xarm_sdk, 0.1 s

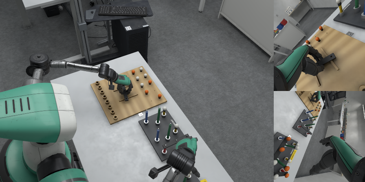R 540 -309 329, 46 -27 -84, 31 94 -13, 96, tips 15 -12 123, 21 106 124, 4 106 125, -13 107 122, -28 104 102. L 552 310 21, 0 0 -100, -98 20 0, 16, tips 15 -30 124, 24 -60 126, 6 -62 125, -10 -40 62, -21 -40 55. Base. Camera 180 -571 1211, 29 56 -78, 89 -45 1
right.set_servo_cartesian([540.3, -309.0, 328.6, -170.9, 31.3, 166.4])
right.set_gripper_position(850)
right.move_thumb(15.0, -12.0, 123.1)
right.move_index(21.1, 105.6, 124.2)
right.move_middle(4.0, 106.3, 125.3)
right.move_ring(-12.5, 106.7, 121.6)
right.move_little(-28.1, 104.4, 102.2)
left.set_servo_cartesian([552.1, 310.4, 20.8, -180.0, 0.0, -101.5])
left.set_gripper_position(138)
left.move_thumb(15.0, -30.5, 124.3)
left.move_index(24.4, -60.5, 125.9)
left.move_middle(5.9, -61.6, 125.0)
left.move_ring(-9.7, -40.2, 61.5)
left.move_little(-20.8, -40.1, 55.3)
base.move(0.0, 0.0, 0.0)

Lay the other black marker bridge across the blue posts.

right.set_servo_cartesian([540.3, -309.3, 328.8, -170.9, 31.3, 166.4])
left.set_servo_cartesian([552.4, 310.4, 49.4, -179.9, 0.0, -101.5])
left.set_gripper_position(5)
left.move_thumb(16.8, -42.8, 120.8)
left.move_index(23.1, -53.3, 123.6)
left.move_middle(6.5, -57.1, 123.1)
left.move_ring(-9.8, -40.2, 58.5)
left.move_little(-20.1, -40.6, 54.2)
